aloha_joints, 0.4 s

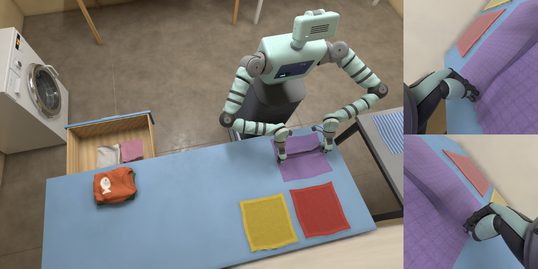R joints 49 45 -59 112 49 -93 101, 490 -128 811, 2 0 -100, 100 1 2, 0, tips 11 39 102, 19 42 104, 3 46 104. L joints 68 52 -84 113 51 -82 115, 490 138 812, 1 0 -100, -100 -1 -1, 0, tips 12 -47 102, 19 -40 105, 4 -36 104. Torso joints 237. Base. Camera 857 -675 2147, -42 9 -90, 21 98 0
[1.195, 0.913, -1.460, 1.965, 0.896, -1.430, 2.015, 0.00, 0.012, -0.047, 0.102, 0.019, -0.040, 0.105, 0.004, -0.036, 0.104, 0.853, 0.779, -1.030, 1.951, 0.859, -1.628, 1.760, 0.00, 0.011, 0.039, 0.102, 0.019, 0.042, 0.104, 0.003, 0.046, 0.104, 0.237, 0.000, 0.000, 0.000]

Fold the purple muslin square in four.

[1.197, 0.915, -1.459, 1.967, 0.902, -1.432, 2.014, 0.00, 0.018, -0.073, 0.085, 0.014, -0.018, 0.092, 0.005, -0.026, 0.098, 0.851, 0.777, -1.033, 1.944, 0.856, -1.621, 1.757, 0.00, 0.017, 0.062, 0.088, 0.016, 0.027, 0.095, 0.004, 0.036, 0.099, 0.237, 0.000, 0.000, 0.000]
